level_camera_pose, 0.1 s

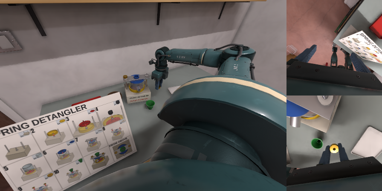R 98 418 561, -1 100 0, 64 1 77, 25. L -482 161 9, 0 100 0, 63 0 78, 110. Base. Head -51 41. Camera 551, 0 66 75, 100 0 0
R525604390499600500564501577025 L379540252500600500563500578110 B500500500 E500500

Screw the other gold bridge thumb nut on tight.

R522598393499600499530501595020 E501500
